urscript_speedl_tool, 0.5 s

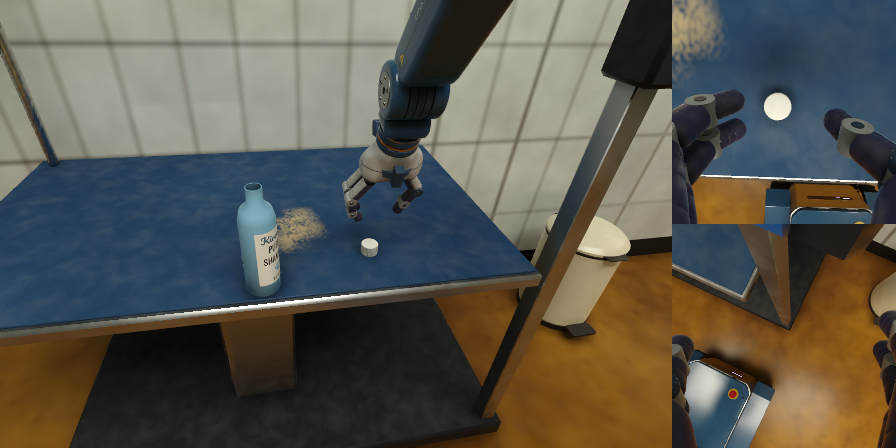R 548 134 475, -32 86 39, 79 2 62, 126, tips 0 -75 146, 12 74 147, -12 74 147. L 82 342 548, -6 94 34, 98 0 18, 55, tips 0 37 145, 12 -35 146, -12 -35 146. Camera 441, 2 57 82, 100 -3 0

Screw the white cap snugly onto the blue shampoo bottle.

speedl(in_tool([0.000, 0.000, 0.000, 0.00, 0.00, 0.00]), a=5) # right
rq_move(0) # right
set_thumb([0.000, 0.000, 0.000]) # right
set_index([0.000, 0.000, 0.000]) # right
set_middle([0.000, 0.000, 0.000]) # right
speedl(in_tool([-0.001, 0.001, 0.010, 0.01, -0.01, -0.01]), a=5) # left
rq_move(134) # left
set_thumb([0.000, 0.000, 0.000]) # left
set_index([0.000, 0.000, 0.000]) # left
set_middle([0.000, 0.000, 0.000]) # left
